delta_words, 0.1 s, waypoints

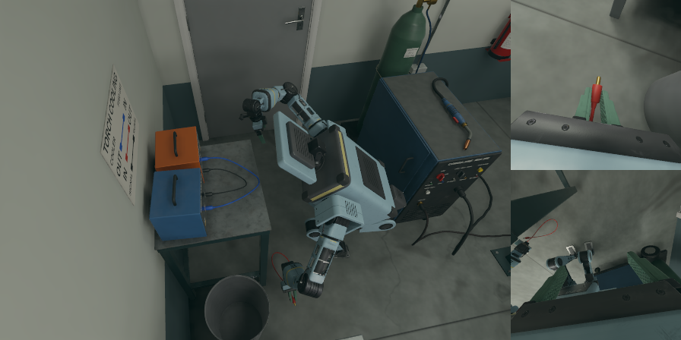R 36 1268 1197, 30 95 -2, 3 1 100, 110. L 206 1904 486, 15 80 -58, -96 -2 -27, 17. Base. Camera 2049, -1 80 60, 100 1 0

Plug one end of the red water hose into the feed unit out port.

R right 0 L right 2 up 10 near 6 cw 1 close 16 B500500500
